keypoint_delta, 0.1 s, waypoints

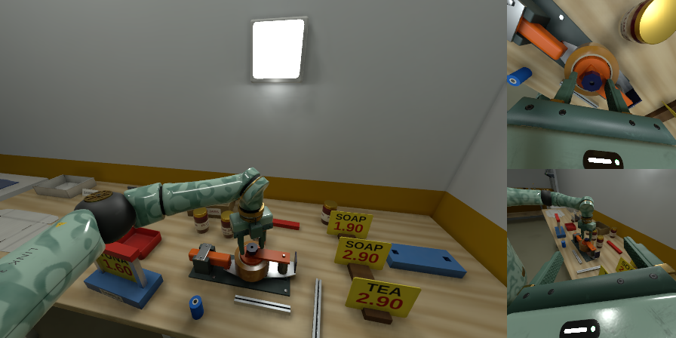R 341 204 123, -76 14 64, 59 -28 76, 110. L -5 431 379, 1 100 0, 94 -1 34, 50. Base. Camera 1356, 0 42 91, 100 0 0

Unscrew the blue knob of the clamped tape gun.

R500500499500499501500499500 L500500500504499467497499534 B500500500
